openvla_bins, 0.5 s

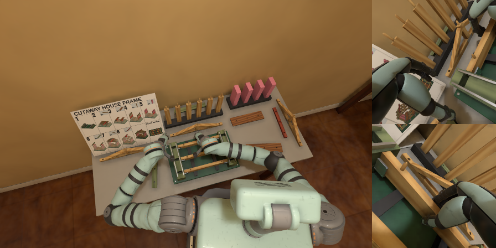R 70 103 1187, 1 44 90, -35 -84 41, 15, tips 13 28 106, 18 56 106, 4 54 106. L -106 111 1105, 2 42 91, -14 90 -41, 67, tips 12 0 105, 18 -79 105, 3 -79 105. Base. Camera 1175, -2 -42 -91

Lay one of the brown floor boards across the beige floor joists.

155 96 95 128 129 131 78 127 123 127 128 129 127 128 130 127 128 128 128 128 128 128 211 128 128 128 128 128 128 128 128 128 128 128 128
